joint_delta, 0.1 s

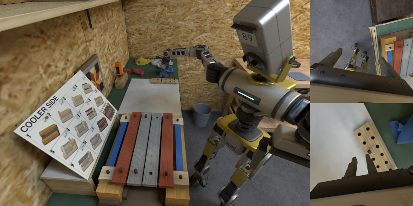R joints 85 126 -101 64 103 -64 -11, 27 -778 111, 15 -20 -97, -81 -59 0, 26. L joints 136 53 -104 98 -60 109 -106, 388 264 389, 0 0 -100, 46 -89 0, 110. Torso joints 467. Base. Camera 729 268 737, -41 -69 -60, -85 52 -1

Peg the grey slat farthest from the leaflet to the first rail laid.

R535468476396518491427500 B500500500
